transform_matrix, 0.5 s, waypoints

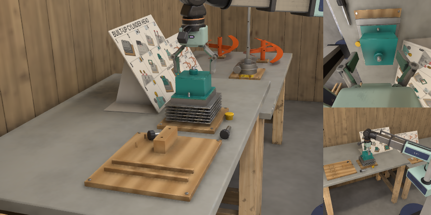R 561 452 137, 0 -1 -100, 100 1 0, 96. Base. Camera 208 1633 446, 34 -88 -32, -94 -35 -4
matrix: -0.014 1.000 -0.004 0.561 1.000 0.014 -0.011 0.452 -0.011 -0.004 -1.000 0.137; gripper: 0.096
base: 0.000 0.000 0.000

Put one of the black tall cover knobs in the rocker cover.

matrix: -0.022 1.000 0.003 0.492 0.978 0.022 -0.210 0.523 -0.210 -0.002 -0.978 0.137
base: 0.000 -0.001 0.000
